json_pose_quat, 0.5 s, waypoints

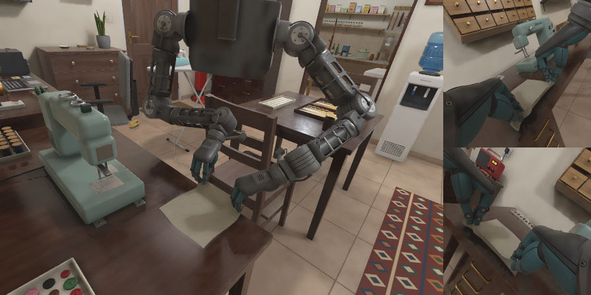R 389 25 47, 23 -7 -97, 94 -23 24, 0, tips 14 39 125, 22 51 126, 4 51 126, -12 47 122. L 457 153 45, -2 -32 -95, -55 80 -26, 0, tips 15 -42 126, 21 -54 127, 4 -48 126, -12 -47 122. Camera 998 200 512, -87 -18 -47, -24 97 8
{"right": {"position": [0.389, 0.025, 0.047], "rotation": [0.101, 0.780, 0.614, 0.068], "gripper": 0.000, "thumb": [0.014, 0.039, 0.125], "index": [0.022, 0.051, 0.126], "middle": [0.004, 0.051, 0.126], "ring": [-0.012, 0.047, 0.122]}, "left": {"position": [0.457, 0.153, 0.045], "rotation": [0.055, 0.280, -0.946, 0.152], "gripper": 0.000, "thumb": [0.015, -0.042, 0.126], "index": [0.021, -0.054, 0.127], "middle": [0.004, -0.048, 0.126], "ring": [-0.012, -0.047, 0.122]}}

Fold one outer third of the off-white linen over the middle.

{"right": {"position": [0.389, 0.024, 0.047], "rotation": [0.102, 0.780, 0.614, 0.067], "thumb": [0.016, 0.055, 0.120], "index": [0.021, 0.041, 0.122], "middle": [0.004, 0.047, 0.124]}, "left": {"position": [0.458, 0.156, 0.045], "rotation": [0.054, 0.281, -0.946, 0.150], "thumb": [0.016, -0.059, 0.120], "index": [0.020, -0.040, 0.122], "middle": [0.005, -0.044, 0.124], "ring": [-0.012, -0.048, 0.122]}}
